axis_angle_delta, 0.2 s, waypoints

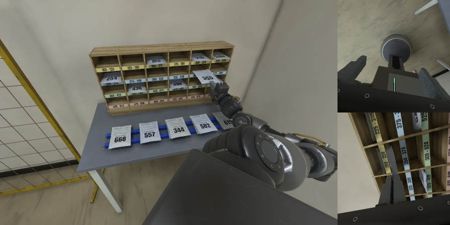R 285 -792 1039, 71 -69 10, 7 -7 -99, 3. L 299 119 1289, 0 0 -100, 0 -100 0, 110. Base. Head -57 39. Camera 97 -71 1401, 43 -65 -63, -83 -55 0

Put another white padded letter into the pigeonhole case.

right position: 3.2 -3.1 0.4; rotation: 0.62 0.79 0.00 3.2; gripper: 0.0
left position: 0.1 0.0 0.0
base: 0.0 0.0 0.0
